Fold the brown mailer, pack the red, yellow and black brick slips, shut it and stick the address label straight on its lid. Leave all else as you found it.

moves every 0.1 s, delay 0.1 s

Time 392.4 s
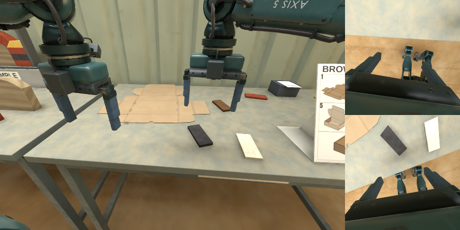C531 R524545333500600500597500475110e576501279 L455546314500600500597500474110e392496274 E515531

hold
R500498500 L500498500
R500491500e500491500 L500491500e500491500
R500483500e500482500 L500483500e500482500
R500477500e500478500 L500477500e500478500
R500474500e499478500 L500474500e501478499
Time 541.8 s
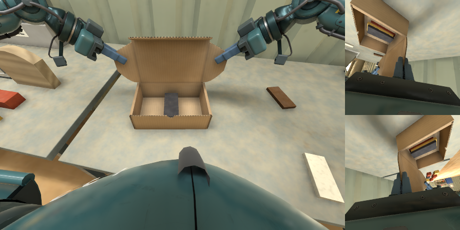C551 R535560352438571534452501412002e619525276 L465559351561571535450500587002e377527279 E506551

R496502495499529499500e498474494 L506500495499470500500
R495502495498529499500e492478502 L507500496499471500500
R494502495498529499500e489491511 L507501496499472501500e513491519
R493503496498532499500e483503522 L508501497499469501500e521496531
R491503497498538499500e470501533 L510501498499463500500e535492544
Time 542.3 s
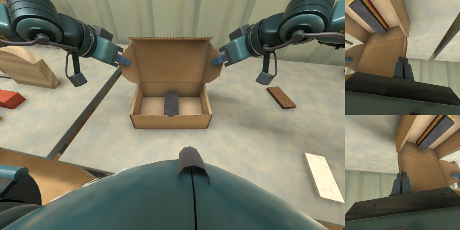C552 R532559349466570562413501451002e615518279 L468560348533570563411500546002e382523286 E506551

R490502499499541499500e456491538 L512500499499460500500e550483550
R490502501499540500500e447485536 L512500501499460500500e558480547
R493502501499532500500 L510500501500469500500e549485533
R497502501499516500500 L505500500500485500500
R502502501499498500500 L499500500500502500500
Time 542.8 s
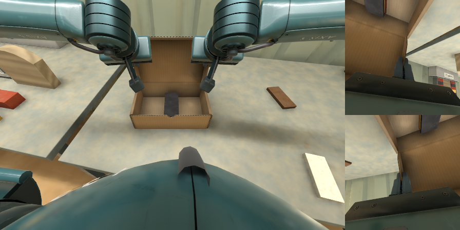C552 R526559348511570571401500515002e594512294 L473559347488570570402500483002e405515305 E506551

R507502501499482500500 L495500500499518500500
R510503501499472500500 L491501501499529500500
R511503502499466500500 L489501502500535500500
R511503503499464499500 L489501503499535501500
R510503504499466499500e528513474 L490502504499533501500
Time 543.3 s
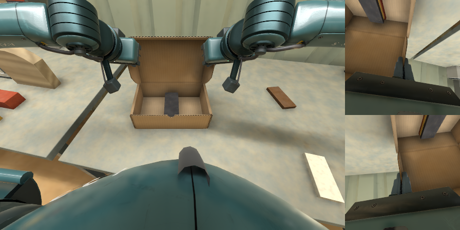C552 R530559348478570568405500468002e614520281 L470559348521570568405500530002e383525289 E506551

R508503504499471500528 L492502504500529500528
R505503503499483500500 L495502503500517500500
hold
hold
R501499501500500500500
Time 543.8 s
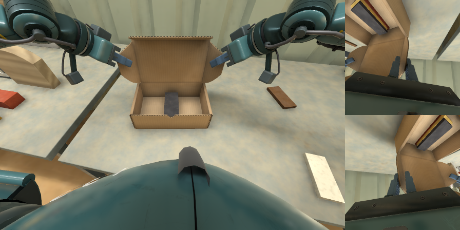C552 R533560349456571555422500438024e619523276 L467559349544570556421500561024e378528281 E506551

hold
R502498499500500500504 L498498499500500500504
R508487489501498502500 L492487490501502498500
R515476481502494505500 L485476481502506496500
R519475481504486510500 L481475480504514490500
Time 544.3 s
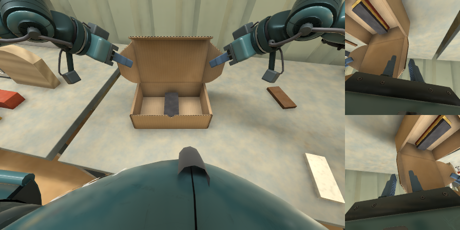C552 R536556346453569555423499436034e623524269 L465556346546569556422501563034e374529274 E506551

R519480488506479515500 L481480487506521485500
R515489500506478517500 L484489499507522483500
R511496510506479517500e503531499 L488496509507521484500
R509500514507479516500e496532510 L489501513507520485500e500504499
R509501514507478516500 L490502514507521484500
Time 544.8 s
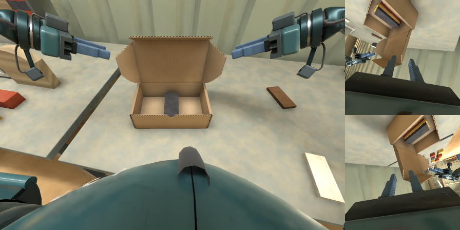C552 R544548345419546537454489412034e628538263 L456548344580546538452510587034e369535262 E506551

R508501514507478517500 L492502514508522483500
R500507517507478518500 L500507517508523483500
R491513520508477518500 L509512521508523483500
R488515521507479517500 L512514521508521484500
R490514519506482515500 L510514518507518485500
